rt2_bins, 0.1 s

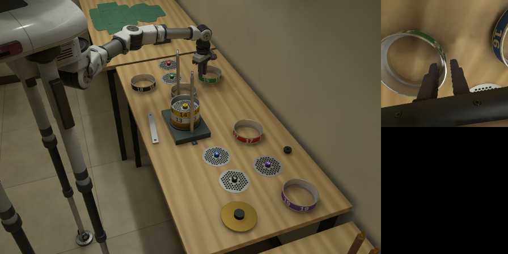R 918 73 57, 0 0 -100, -99 -16 1, 20. Base. Camera -151 -1093 1034, 49 58 -65, 76 -65 0

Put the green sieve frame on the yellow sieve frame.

0 128 128 123 128 128 128 208 128 128 128
